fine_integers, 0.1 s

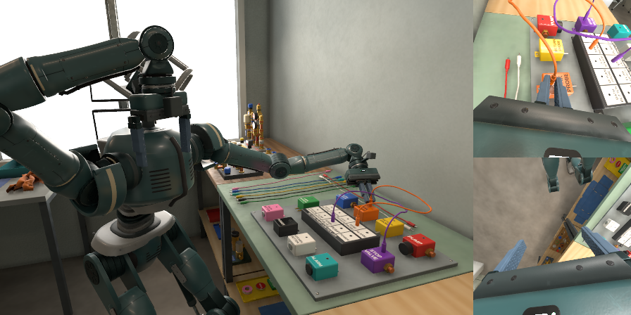R 298 -190 367, 0 0 -100, 0 100 0, 110. L 594 466 76, 45 -66 -60, -83 -56 -1, 10. Base. Camera 750 -601 519, -54 80 -27, 83 55 -3
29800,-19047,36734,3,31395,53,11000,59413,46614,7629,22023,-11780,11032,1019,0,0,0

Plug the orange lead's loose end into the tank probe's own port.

29964,-18938,36707,5,31416,35,11000,59428,46606,6048,22162,-11770,10750,14,-17,3,-1
